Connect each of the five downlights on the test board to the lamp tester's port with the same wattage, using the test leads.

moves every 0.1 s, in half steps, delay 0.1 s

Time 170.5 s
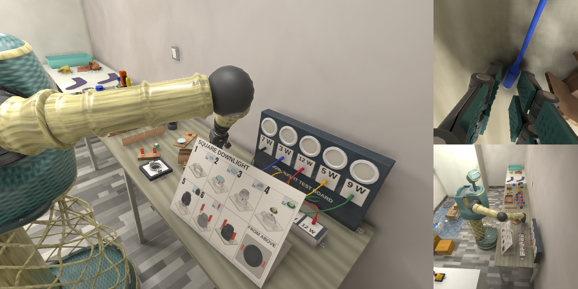C532 R506664493486593535408500462020e510544374

R499500499
R499504499500500500480
hold
hold
hold
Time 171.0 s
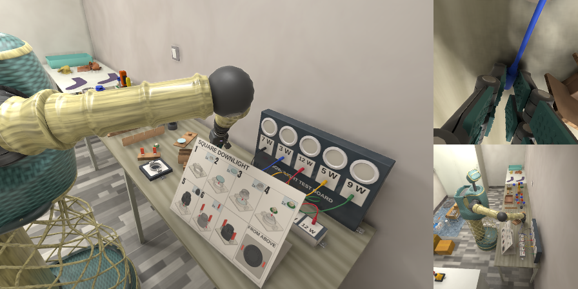C532 R506664493486593535408500462011e510544374

hold
hold
R499482501
R500462500499498499500
R502436496499484493500e498472477
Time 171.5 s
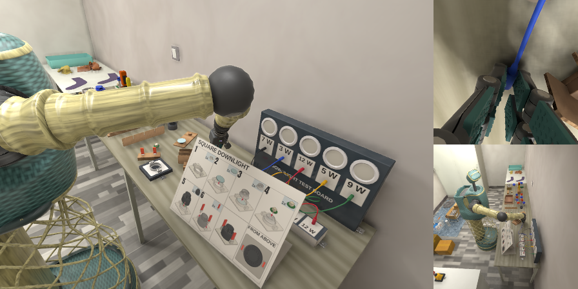C532 R506662493486593535408500462011e509541373

R502420493502468487500
R506414486503448480500
R508420482502430473500e497474467
R512430478501418472500e500486467
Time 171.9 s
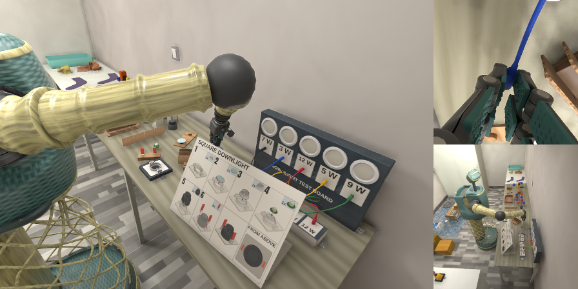C532 R507645490487594532424512436011e509534366

R517438471501414472500e500490465
R521452464501412472500e500494462
R524466456499412473500e501502460
R529476449498410474500e502504455
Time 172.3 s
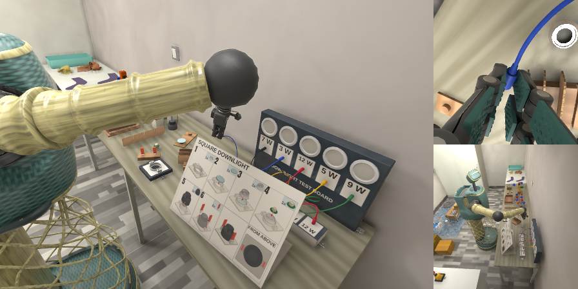C532 R511633483490596525482523404011e509533357

R533486442499410476500e502508452
R535494437499410479500e502514452
R536502433498410480500e500514450
R539508431498408480500e499514452
